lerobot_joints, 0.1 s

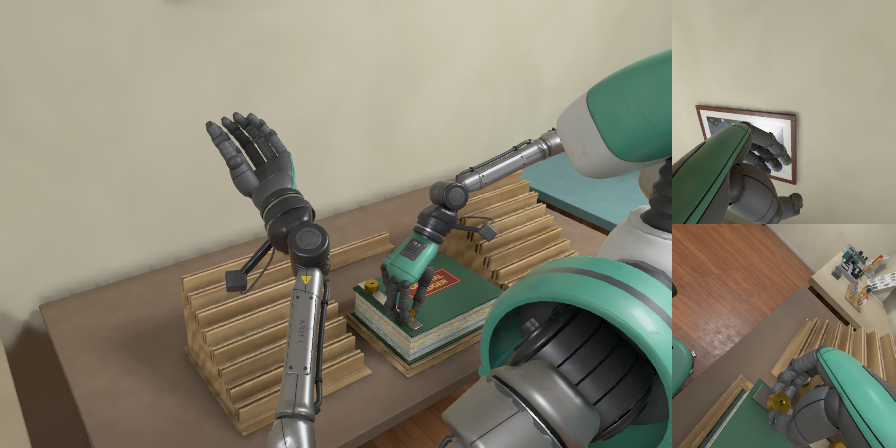R joints 108 46 -117 112 113 -38 -36, 411 -47 98, -1 -1 -100, 6 100 -1, 18, tips 15 30 124, 24 62 125, 6 64 126, -10 40 60, -21 40 54. L joints 33 56 -20 129 -18 -31 -64, 557 232 470, 64 23 73, -62 71 32, 34, tips 15 -22 125, 21 -71 125, 4 -72 126, -13 -72 121, -28 -74 110. Torso joints 258. Base. Camera -67 662 738, 60 -64 -48, -72 -69 2
{"right_j1.pos": 108.3, "right_j2.pos": 46.5, "right_j3.pos": -116.8, "right_j4.pos": 112.5, "right_j5.pos": 113.2, "right_j6.pos": -38.3, "right_j7.pos": -36.0, "right_grip.pos": 19, "right_thumb_x.pos": 15.2, "right_thumb_y.pos": 29.9, "right_thumb_z.pos": 124.3, "right_index_x.pos": 24.0, "right_index_y.pos": 62.2, "right_index_z.pos": 125.1, "right_middle_x.pos": 6.1, "right_middle_y.pos": 64.3, "right_middle_z.pos": 125.8, "right_ring_x.pos": -9.5, "right_ring_y.pos": 40.0, "right_ring_z.pos": 59.6, "right_little_x.pos": -21.1, "right_little_y.pos": 39.8, "right_little_z.pos": 54.4, "left_j1.pos": 33.4, "left_j2.pos": 55.9, "left_j3.pos": -20.0, "left_j4.pos": 129.3, "left_j5.pos": -17.6, "left_j6.pos": -30.6, "left_j7.pos": -64.0, "left_grip.pos": 36, "left_thumb_x.pos": 14.9, "left_thumb_y.pos": -22.3, "left_thumb_z.pos": 124.8, "left_index_x.pos": 20.9, "left_index_y.pos": -71.2, "left_index_z.pos": 125.3, "left_middle_x.pos": 4.2, "left_middle_y.pos": -71.7, "left_middle_z.pos": 125.6, "left_ring_x.pos": -12.7, "left_ring_y.pos": -72.0, "left_ring_z.pos": 121.2, "left_little_x.pos": -27.6, "left_little_y.pos": -73.7, "left_little_z.pos": 109.6, "t1.pos": 258.4, "forward.pos": 0.0, "left.pos": 0.0, "turn_left.pos": 0.0}

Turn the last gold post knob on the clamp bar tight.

{"right_j1.pos": 117.1, "right_j2.pos": 46.0, "right_j3.pos": -126.8, "right_j4.pos": 119.3, "right_j5.pos": 94.3, "right_j6.pos": -28.2, "right_j7.pos": -1.4, "right_grip.pos": 4, "right_thumb_x.pos": 17.6, "right_thumb_y.pos": 53.9, "right_thumb_z.pos": 115.5, "right_index_x.pos": 21.6, "right_index_y.pos": 49.4, "right_index_z.pos": 120.4, "right_middle_x.pos": 5.6, "right_middle_y.pos": 49.5, "right_middle_z.pos": 119.9, "right_ring_x.pos": -9.5, "right_ring_y.pos": 41.0, "right_ring_z.pos": 56.6, "right_little_x.pos": -21.1, "right_little_y.pos": 40.8, "right_little_z.pos": 52.4, "left_j1.pos": 33.7, "left_j2.pos": 55.8, "left_j3.pos": -20.3, "left_j4.pos": 129.1, "left_j5.pos": -17.5, "left_j6.pos": -30.7, "left_j7.pos": -64.1, "left_grip.pos": 35, "left_thumb_x.pos": 15.0, "left_thumb_y.pos": -22.5, "left_thumb_z.pos": 124.8, "left_index_x.pos": 20.9, "left_index_y.pos": -71.1, "left_index_z.pos": 125.3, "left_middle_x.pos": 4.2, "left_middle_y.pos": -72.6, "left_middle_z.pos": 125.6, "left_ring_x.pos": -12.7, "left_ring_y.pos": -72.0, "left_ring_z.pos": 121.2, "left_little_x.pos": -27.6, "left_little_y.pos": -73.8, "left_little_z.pos": 109.6, "t1.pos": 258.2, "forward.pos": 0.1, "left.pos": -0.1, "turn_left.pos": 0.0}
